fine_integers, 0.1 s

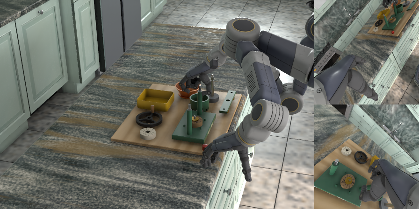R 497 -255 1020, -1 0 -100, 98 -20 -1, 27, tips 16 18 107, 16 76 108, 6 44 74, -10 40 66, -22 39 60. L 369 290 1084, 0 0 -100, -82 57 0, 96, tips 15 12 123, 21 -105 124, 4 -106 125, -13 -107 122, -28 -104 102. Base. Camera 384 1392 1865, 14 -87 -47, -99 -14 -3
49695,-25498,101956,-24302,-19859,87,2697,1639,1797,10737,1603,7632,10803,603,4355,7429,-983,4035,6625,-2155,3890,5992,36887,29017,108392,-14505,27866,82,9600,1506,1230,12298,2107,-10533,12430,396,-10636,12503,-1252,-10687,12155,-2813,-10439,10221,0,0,0

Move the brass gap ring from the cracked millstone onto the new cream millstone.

49816,-22940,98699,-24283,-19861,62,2485,1639,1997,10637,1663,7494,10737,605,4354,7418,-985,4042,6634,-2137,3887,5997,36884,29008,108401,-14502,27856,65,9600,1509,1205,12307,2108,-10568,12423,399,-10640,12499,-1252,-10687,12155,-2813,-10438,10221,4,-5,-4
